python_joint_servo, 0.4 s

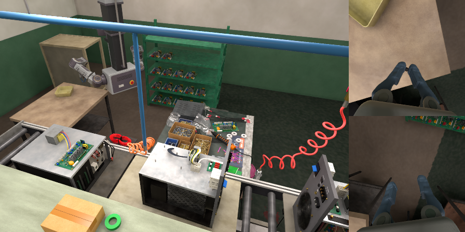R joints 125 16 -40 67 -36 -45 23, 464 -470 173, 13 -6 -99, -48 -88 0, 43. L joints 126 28 47 92 64 -22 -35, 456 236 169, 14 7 -99, -5 -100 -8, 5. Torso joints 417. Base. Camera -1864 808 1323, 63 -50 -59, -61 -79 1
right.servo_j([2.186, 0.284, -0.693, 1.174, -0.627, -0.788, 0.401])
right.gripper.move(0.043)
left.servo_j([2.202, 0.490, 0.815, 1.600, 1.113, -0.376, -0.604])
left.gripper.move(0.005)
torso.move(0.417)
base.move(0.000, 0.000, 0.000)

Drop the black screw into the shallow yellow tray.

right.servo_j([2.185, 0.283, -0.692, 1.174, -0.626, -0.787, 0.402])
left.servo_j([2.116, 0.551, 0.643, 1.283, 0.939, -0.325, -1.025])
left.gripper.move(0.001)
